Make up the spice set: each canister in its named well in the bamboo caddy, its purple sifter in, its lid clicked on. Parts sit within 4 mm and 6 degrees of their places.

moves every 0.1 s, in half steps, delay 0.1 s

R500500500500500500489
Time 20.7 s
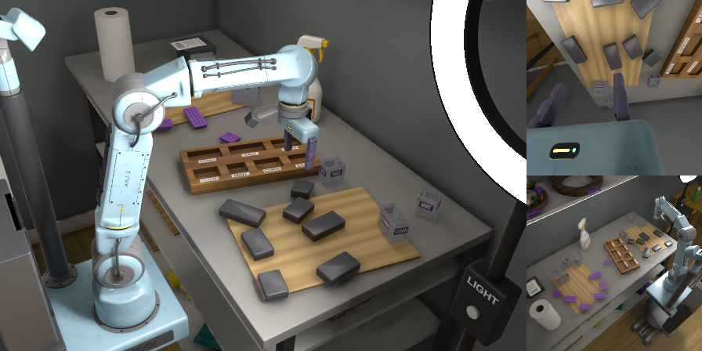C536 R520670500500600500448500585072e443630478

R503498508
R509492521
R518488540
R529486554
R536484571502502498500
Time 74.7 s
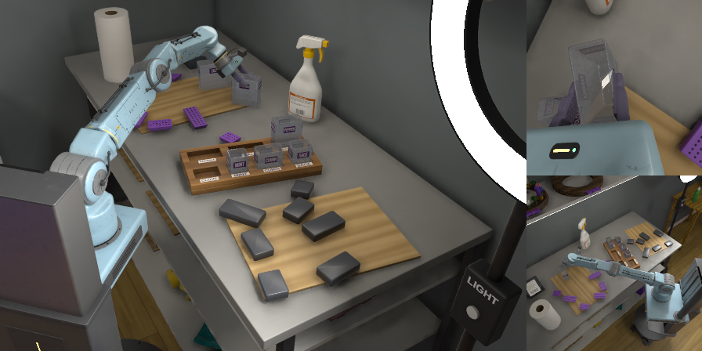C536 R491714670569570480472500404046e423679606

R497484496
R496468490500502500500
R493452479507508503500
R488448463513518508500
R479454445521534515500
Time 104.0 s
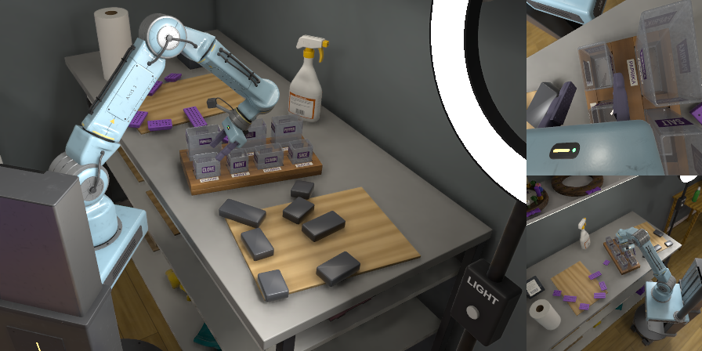C536 R470711567432570480471499596059e442627558

R447458559483522484500
R437476573476532475500
R435490575473542470500
R433500575473548468500
R435502575472550466500
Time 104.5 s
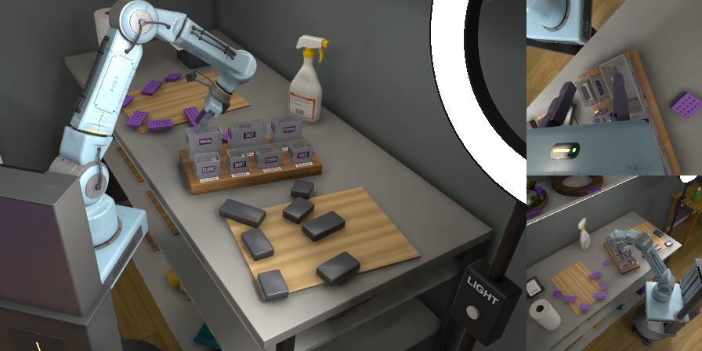C536 R456701582441579482496519598059e424619560

R435504575475552468500e413492526
R435502575479554469500
R435502575481556469500
R435502575483558468500
R435502575485558470500
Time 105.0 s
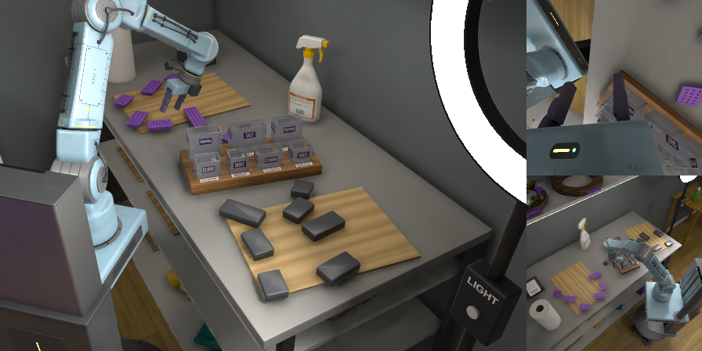C536 R438701603460591488551533580059e401617566

R435502577487560472500
R435504575491560471500
R435506575493560471500
R438518570496560472500
R442538568500560476500
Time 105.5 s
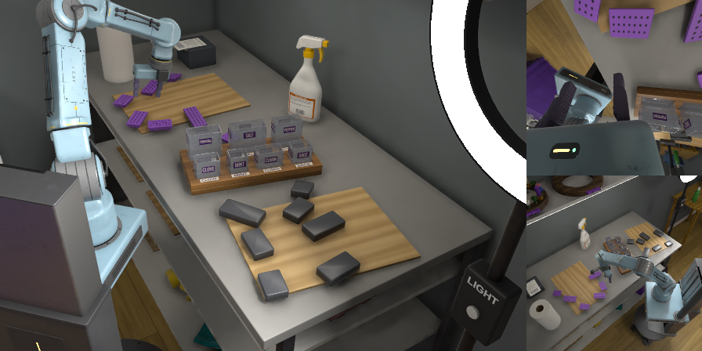C536 R420702623481598495592519535059e377622572

R454562554503554479500
R466580540503546481500e420576545
R481580523502532488500e443568539
R493570509501518494500e470550529
R500550502502508498500
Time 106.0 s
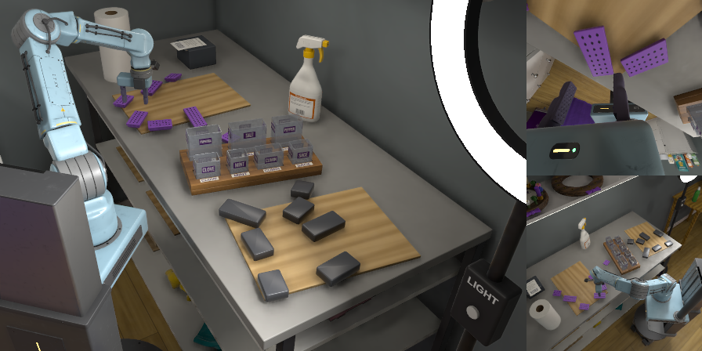C536 R408719637499600500600501490059e355639583

R500534500
R500518500
R502508500500500500500
R500504500
hold
